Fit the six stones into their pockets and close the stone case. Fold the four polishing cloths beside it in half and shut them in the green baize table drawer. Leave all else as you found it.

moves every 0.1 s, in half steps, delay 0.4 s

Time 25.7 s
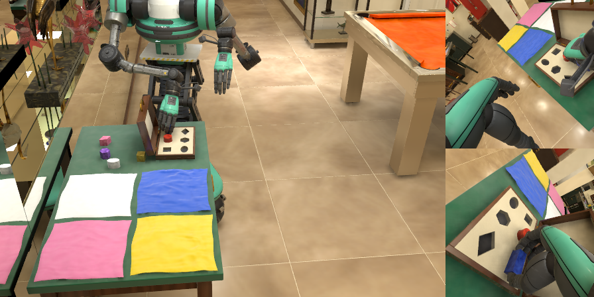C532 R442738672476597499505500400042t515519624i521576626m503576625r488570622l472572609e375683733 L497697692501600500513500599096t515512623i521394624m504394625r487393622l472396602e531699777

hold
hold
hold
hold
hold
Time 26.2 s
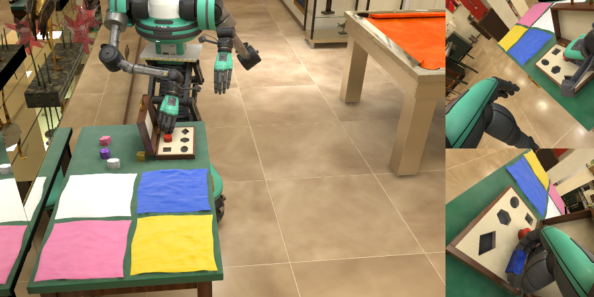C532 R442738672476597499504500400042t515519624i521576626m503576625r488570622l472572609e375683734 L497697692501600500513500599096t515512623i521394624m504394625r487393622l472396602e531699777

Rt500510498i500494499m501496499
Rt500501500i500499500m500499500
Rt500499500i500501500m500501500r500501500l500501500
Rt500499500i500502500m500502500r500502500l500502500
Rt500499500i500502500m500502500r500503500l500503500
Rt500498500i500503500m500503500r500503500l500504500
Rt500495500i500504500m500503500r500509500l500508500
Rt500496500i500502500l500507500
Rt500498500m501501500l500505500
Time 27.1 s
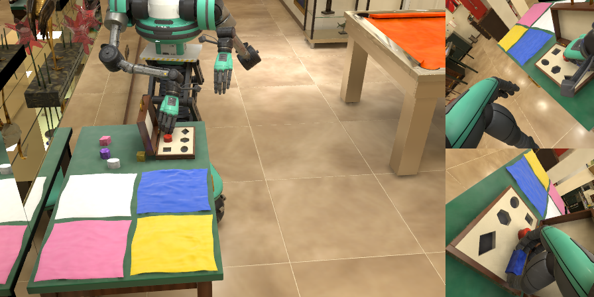C532 R442738672476597499504500400046t515517624i521578626m503578626r488572622l472574610e375683734 L497697692501600500513500599096t515512623i521394624m504394625r487393622l472396602e531699777

hold
R499492501
R500480503
R503464506
R506444517
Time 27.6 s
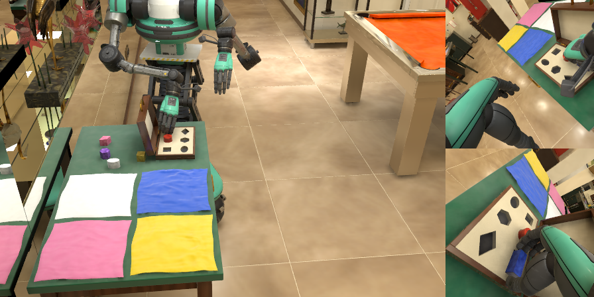C532 R442738672476597499504500400053t515513624i521581626m503581626r488581622l472582610e375683734 L497697692501600500513500599096t515512623i521394624m504394625r487393622l472396602e531699777

R509436534
R510442558
R507454575e487502501
R500464585500500500500e482506504
R486472585500498497500e469510511
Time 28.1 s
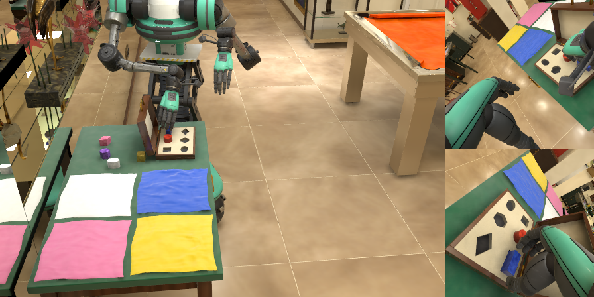C532 R443729675476597499505500400053t515513624i521581626m504581626r488581622l472583610e373681733 L497697692501600500513500599096t515512623i521394624m504394625r487393622l472396602e531699777

R467484585503496494500e449516523
R448492575503496492500e432514529
R431498564501498493500
R420500544501498493500
R411502525
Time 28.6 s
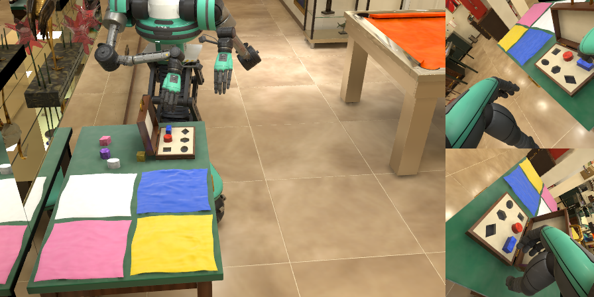C532 R443720692477597498505499400053t515513624i521581626m504581626r488581622l472583610e369683734 L497697692500600500513500599096t515512623i521394624m504394625r487393622l472396602e531699777

R407504506503500497500
R405504496501500496500e404472549
R408504482e410464549
R416506462500500497500e427462543
R423508447501498496500e444466537
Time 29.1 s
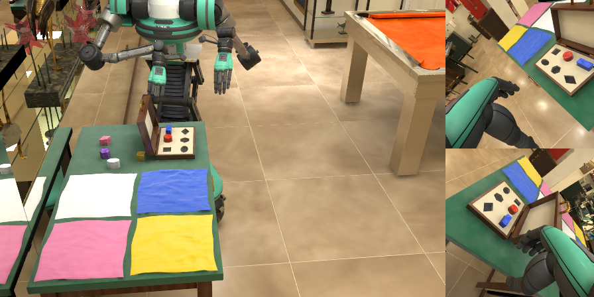C532 R424719707484599498508499400053t515513624i521581626m504581626r488581622l472583610e343684746 L497697692501600500513500599096t515512623i521394624m504394625r487393622l472396602e531699777

R429508438e453468530
R430506434500500497500e463472523
R432506432499500496500e472474520
R436510431e479480513
R443510427500500497500
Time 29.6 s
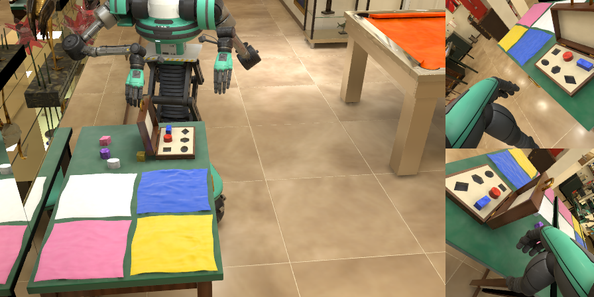C532 R402721698488599499509500400053t515513624i521581626m504581626r488581622l472583610e325675756 L497697692501600500513500599096t515512623i521394624m504394625r487393622l472396602e531699777

R453512422
R457514418
R461516417
R463522418
R470530431
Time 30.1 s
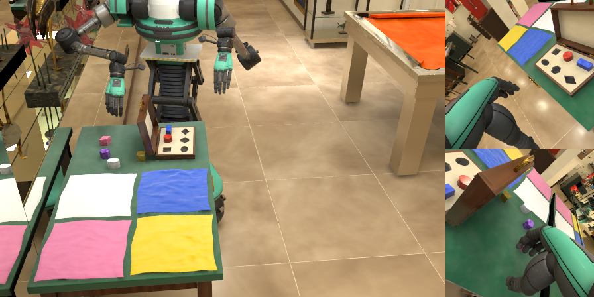C532 R387723682490600499509500400053t515513624i521581626m504581626r488581622l472583610e321671758 L497697692501600500513500599096t515512623i521394624m504394625r487393622l472396602e531699777

R480540449
R491538469
R497530483
R500518492
Re501496496
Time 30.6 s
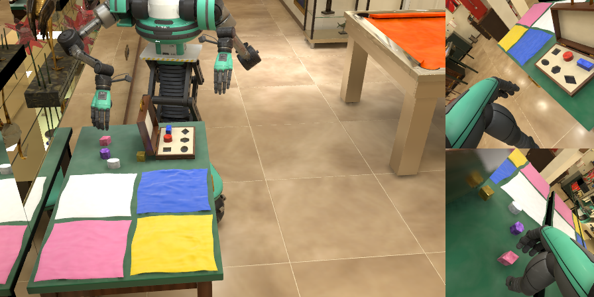C532 R377728661491600500509501400053t515513624i521581626m504581626r488581622l472583610e326671752 L497697692501600500513500599096t515512623i521394624m504394625r487393622l472396602e531699777

hold
hold
hold
R500504500t500502500i500498500m500499500r500499500l500499500
R499510501t500504500i500497500m500497500r500497500
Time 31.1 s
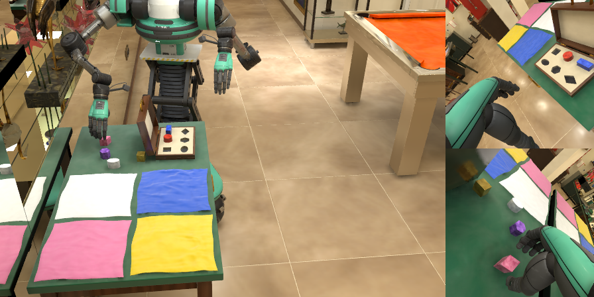C532 R376734656491600499509500400053t515513624i521581626m504581626r488581622l472583610e329673750 L497697692501600500513500599096t515512623i521394624m504394625r487393622l472396602e531699777

R500516503i500499500m500499500l500497500
R500522503t501509499i500496499m500497499r500496500l500496500
R501522501t501500500i500499500m500499500
R499520501501500499500t500504500i500496500m500497500
R499512501t499499500i500498500r500499500
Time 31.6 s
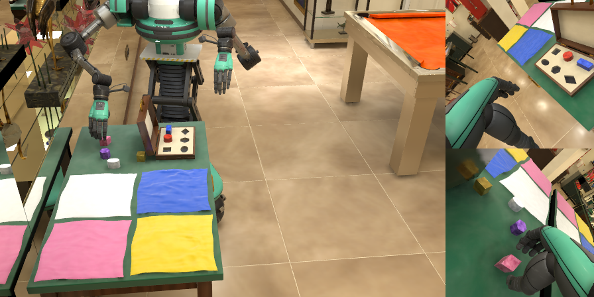C532 R376736657491600499508500400048t515516624i521579626m504579626r488579622l472581610e329674750 L497697692501600500513500599096t515512623i521394624m504394625r487393622l472396602e531699777

R500508500t500504500i500497500m500499500
Rt500499500i500499500m500499500
Ri500501500
Ri500501500
Rt500505500i500494500m500495500r500494500l500496500
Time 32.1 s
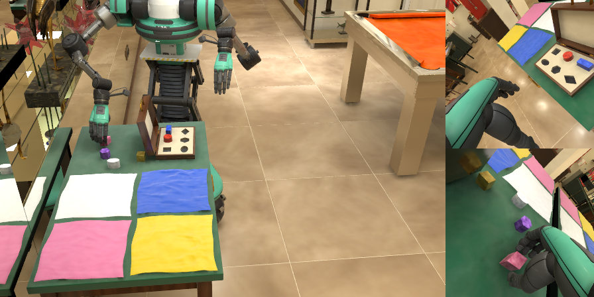C532 R376740657491600500508500400041t515520624i521575625m504576625r488576622l472578610e330675750 L497697692501600500513500599096t515512623i521394624m504394625r487393622l472396602e531699777

Rt500511500i500488500m500489500r500489500l500490500
Rt500511500i500488500m500488500r500488500l500489500
Rt500506500i500499500m500495500r500494500l501490500
Rt500502499i500497499m500500499r500495500
Rt501510497i500494498m500499499l500496499
Rt501516495i500489497m500496498r500497499
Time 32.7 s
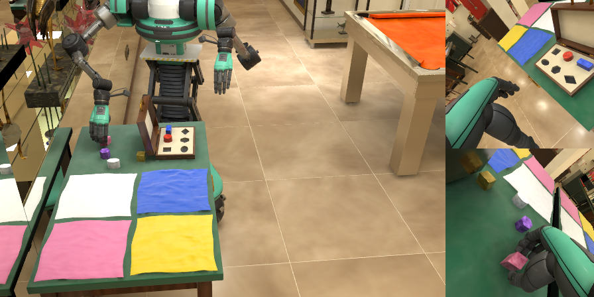C532 R376741657491600500508500400031t515524624i521569626m504570625r488570622l472574610e330675750 L497697692501600500513500599096t515512623i521394624m504394625r487393622l472396602e531699777

Rt500513497i500492498m500497499l500499500
Rr500498499
Rt500511497m500497499r500499500
hold
Ri499492498
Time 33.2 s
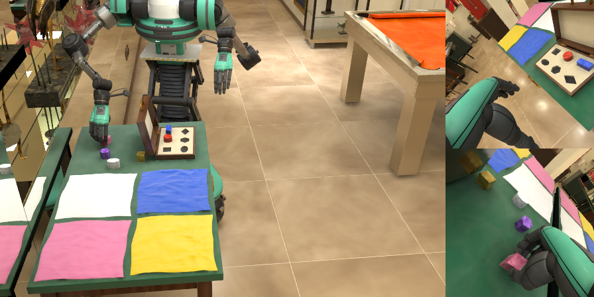C532 R376741657491600500508500400024t516527624i521566626m504567625r487563622l472563609e330675750 L497697692501600500513500599096t515512623i521394624m504394625r487393622l472396602e531699777

hold
R500492503t501513497m500496499r500498499
R501480504
R506460508
R511442517
R519436532499498501500t500513496i500491497r501500500
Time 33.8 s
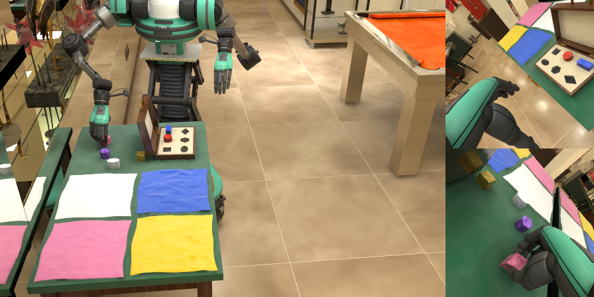C532 R376741657491600500508500400024t515527624i521566626m504567625r487562622l473563609e330675750 L497697692501600500513500599096t515512623i521394624m504394625r487393622l472396602e531699777

R527448555t501515495i500490497
R536464572500496503500t501517495i500489497m500495498r501499500
R540478579500496503500e480492523
R541484580500496503500
R541486580500496503500
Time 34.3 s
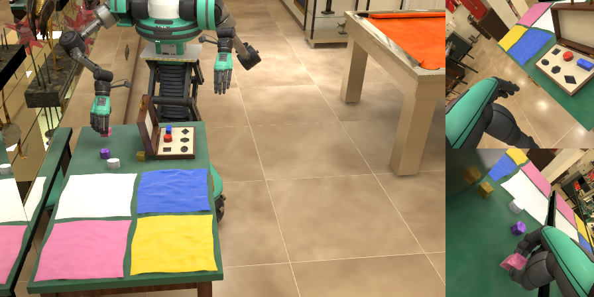C532 R378730661491600499509500400024t515527624i521566626m504567625r487562621l473563609e327672752 L497697692501600500513500599096t515512623i521394624m504394625r487393622l472396602e531699777

R546488579501494501500
R551490576501492501500
R558492572500490503500
R565494568500490503500e515516487
R567496563501488501500
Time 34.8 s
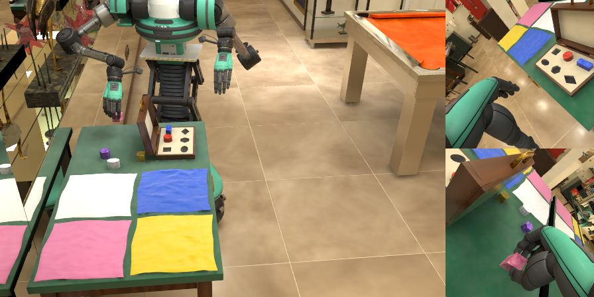C532 R389724682489599497513499401023t515528624i522566626m504567625r488562622l473563609e322672759 L497697692501600500513500599096t515512623i521394624m504394625r487393622l472396602e531698777

R570496560501488501500
R572494552501484501500
R581492535500480500500
R586492518500476500500
R592494504500472500500e558512453
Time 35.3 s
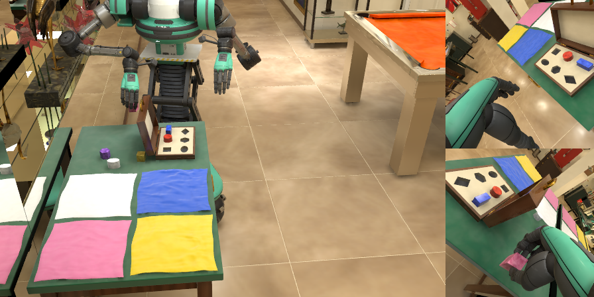C532 R404722700487599496522499402023t515528624i522566626m504567625r488562622l473563609e326676756 L497697692501600500513500599096t515512623i521394624m504394625r487393622l472396602e531699777

R590494494500470500500e559504452
R589492484501468499500
R583494473501468499500
R576496457500466497500
R570500443500466497500
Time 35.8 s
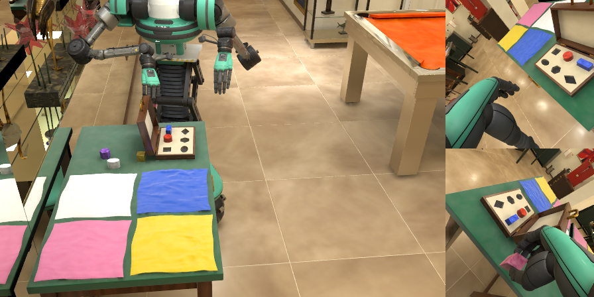C532 R426721706487599494541500409023t515528624i522566626m504567625r488562622l473563609e340681746 L497697692501600500513500599096t515512623i521394624m504394625r487393622l472396602e531698777

R566500436500466497500
R559502432501466496500
R552506428501468496500
R542516423501470496500
R531526421501472496500
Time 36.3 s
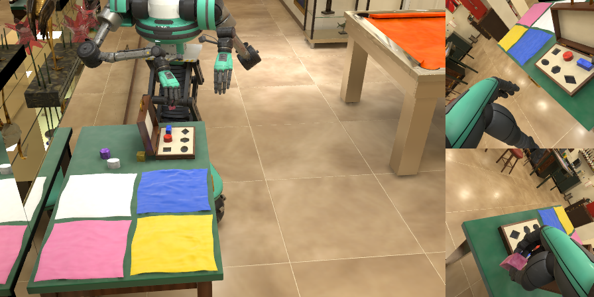C532 R445721698489599492564500423023t515528624i522566626m504567625r488562622l473563609e351680738 L497697692501600500513500599096t515512623i521394624m504394625r487393622l472396602e531699777

R519538435501480496500
R510546456501490496500
R503544480
R497532492e506504500
R497516497e501500499
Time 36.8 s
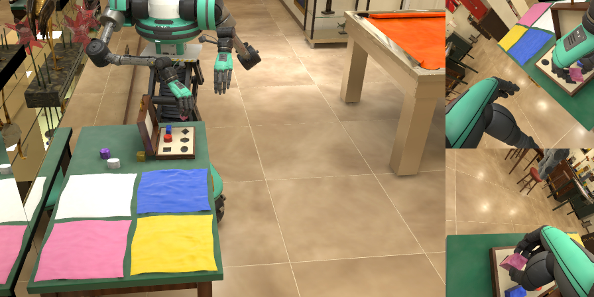C532 R458724679494599492583501444023t515528624i522566626m504567625r488562622l473563609e363676731 L497697692501600500513500599096t515512623i521394624m504394625r487393622l472396602e531699777

R499506499
hold
hold
hold
R497500500
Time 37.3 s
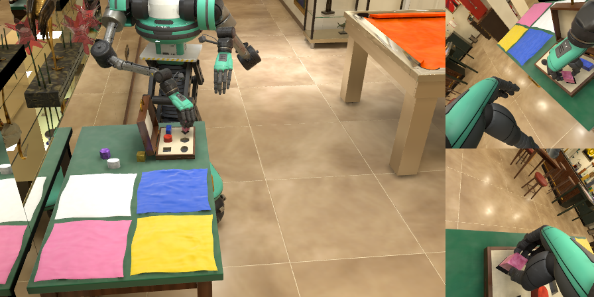C532 R459733673496600492585500447023t515528624i522566626m504567625r488562622l473563609e368677731 L497697692501600500513500599096t515512623i521394624m504394625r487393622l472396602e531699777

R494502500
R494504500501498499500
R497506500
R497508500
R499510501
R500510500
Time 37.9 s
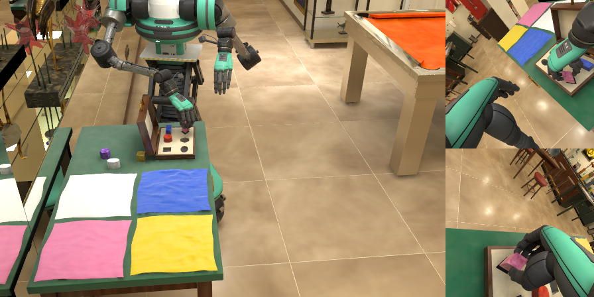C532 R459733673496600492585499447023t515528624i522566626m504567625r488562622l473563609e367677731 L497697692501600500513500599096t515512623i521394624m504394625r487393622l472396602e531699777

R500508500
R500506500
R500508500
R500508500
R500508500
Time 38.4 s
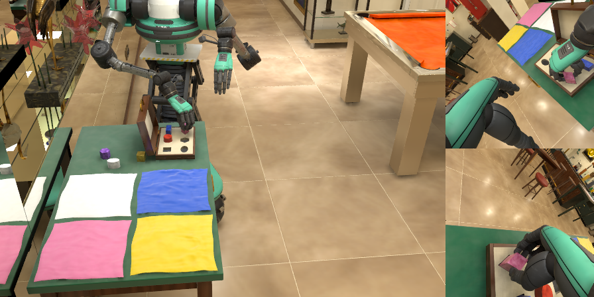C532 R458736673497600493585499448023t515528624i522566626m504567625r488562622l473563609e367678731 L497697692501600500513500599096t515512623i521394624m504394625r487393622l472396602e531699777

R500506500
hold
hold
Rt500508498i499494498m500497499
Rt500499500i500499500m500499500r500499500
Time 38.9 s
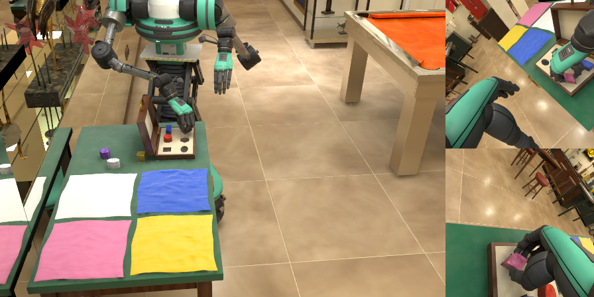C532 R458738673497600493585499448023t515528624i522565625m504566625r488562622l473563609e368679732 L497697692501600500513500599096t515512623i521394624m504394625r487393622l472396602e531699777

Ri500501500m500501500r500501500l500501500
Rt500499500i500502500m500502500r500502500l500502500
R499502501t500499500i500503500m500503500r500503500l500503500
Rt500498500i500503500m500503500r500504500l500504500
Rt500495500i500506500m500505500r500510500l500509500
Rr500511500l500510500
Ri500503500m500502500r500507500
Rr500502500
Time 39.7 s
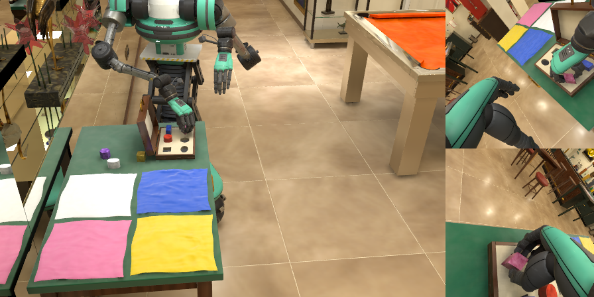C532 R458738673497600493585499448030t515525624i522569626m504570625r488565622l472566609e368679732 L497697692501600500513500599096t515512623i521394624m504394625r487393622l472396602e531699777

R500492500m500501500l500502500
R500480503
R499460507500502500500t500498501i500502500m500502500r500502500l500502500
R494442517500506500500
R487434533499512501500t500497500i499503500m500502500r500502500l500502500
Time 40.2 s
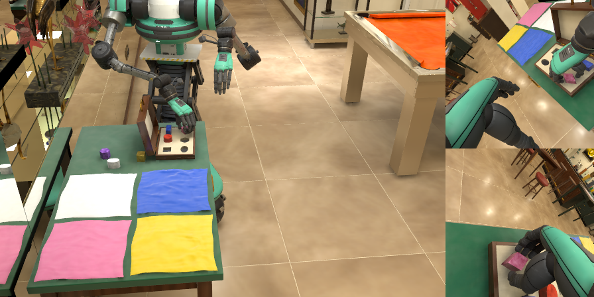C532 R458738673497600493585499448038t515520624i521574626m504573625r488574622l472576609e368679732 L497697692501600500513500599096t515512623i521394624m504394625r487393622l472396602e531699777

R480442557497518503500
R471452569496524504500t500498500i500502500m500502500r500502500l500502500
R461464577497528506500e455504517
R449476574499532504500t500498500i500502500m500502500r500502500l500502500e455506520
R441488568500534503500i500501500e453510527
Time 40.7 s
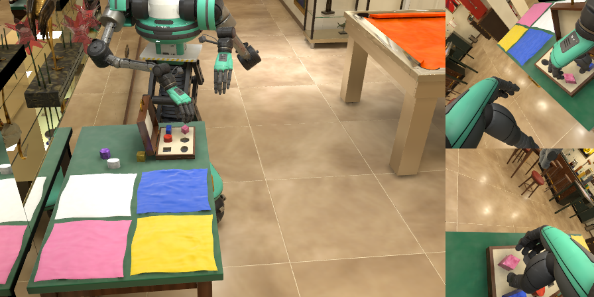C532 R457726678496600492582499443043t515518624i521576626m504576625r488576622l472578610e363677731 L497697692501600500513500599096t515512623i521394624m504394625r487393622l472396602e531699777

R434496564500534503500i500501500m500502500r500502500l500502500
R430498563500534503500t500499500i500501500
R422500553500532503500t500498500i500502500r500502500l500502500
R417502536501530501500m500501500
R410504520503528503500i500502500m500501500e439490541
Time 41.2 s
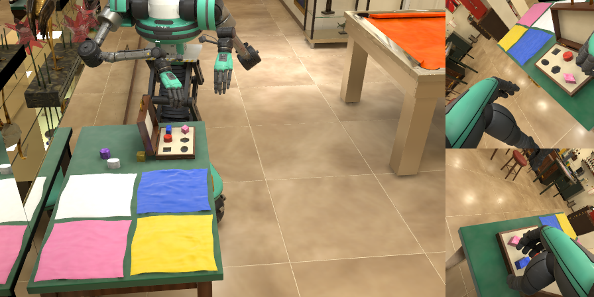C532 R443719698491599491562499422048t515515624i521578626m504579625r488579622l472581610e349679738 L497697692501600500513500599096t515512623i521394624m504394625r487393622l472396602e531699777

R405506510503526503500m500501500r500501500e435482543
R407504498501524501500t500499500m500502500r500501500l500501500e435476546
R408506485500520500500m500501500r500501500
R415506469500514500500t500499500i500501500m500501500r500501500l500501500
R422508454501508499500r500501500
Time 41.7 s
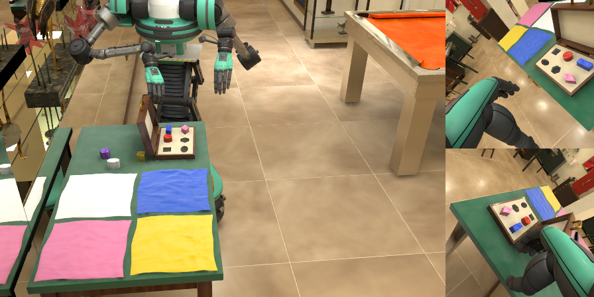C532 R424719707488599494541500409052t515513624i521580626m504580625r488581622l472583610e337680747 L497697692501600500513500599096t515512623i521394624m504394625r487393622l472396602e531699777

R428506440501504499500t500499500m500501500r500501500
R430506434501502499500
R435508432501502499500
R440508430500502497500
R452506424i500501500l501501500e499486487
